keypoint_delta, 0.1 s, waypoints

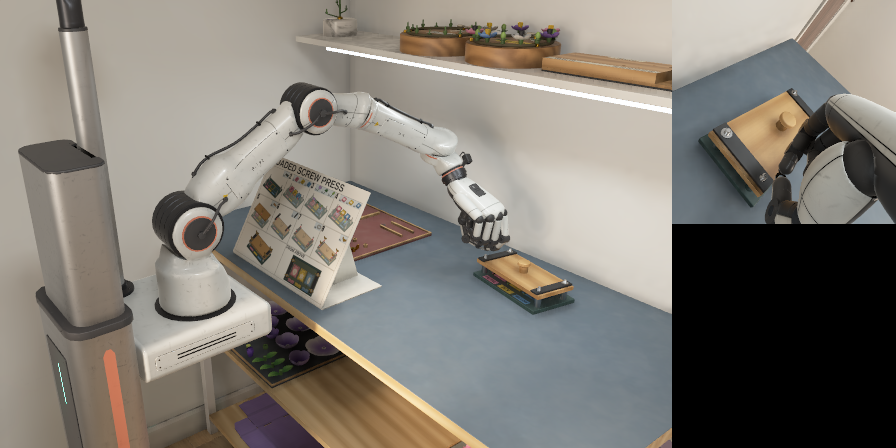R 369 721 1548, 1 100 -3, 72 -3 -70, 0, tips 25 50 155, 26 78 157, 9 63 92, -14 60 81, -31 59 74. Base. Camera 799, 0 38 92, 100 1 0

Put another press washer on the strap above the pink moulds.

R500508499504499500504499501t500503499i501496498m500499501r500500500l501499501 B500500500
